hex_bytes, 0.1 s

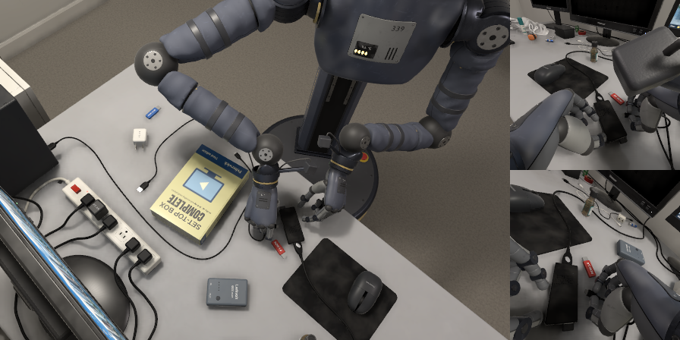R 111 1025 392, 15 99 -5, -19 -2 -98, 0, tips 18 35 106, 20 56 109, 7 45 63, -10 42 56, -22 42 51. L 195 997 427, -61 77 -15, -24 0 97, 12, tips 15 -28 125, 15 -66 125, 6 -43 74, -10 -40 66, -22 -39 59. Base. Camera 1028, 6 88 48, 100 -7 0

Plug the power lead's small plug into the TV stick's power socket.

8017DB8057E67FB77DFFC8008008008008008008008008008008008008008008007DA802829800800800DFD800800800800800800800800800800800800800800800800800800
